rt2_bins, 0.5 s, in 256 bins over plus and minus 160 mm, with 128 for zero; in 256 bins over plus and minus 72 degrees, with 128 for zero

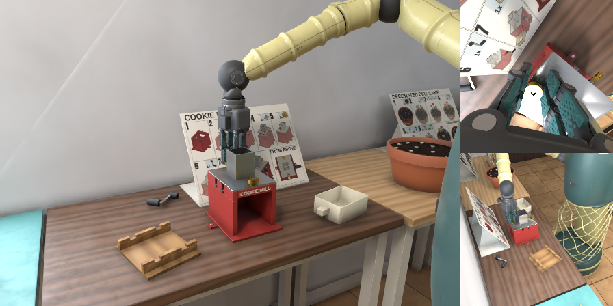R 736 -10 161, 1 1 -100, -100 -8 -1, 26. Base. Camera 57 620 469, 71 -64 -30, -67 -74 -1

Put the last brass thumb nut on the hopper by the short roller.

0 125 128 128 128 128 104 255 128 128 128
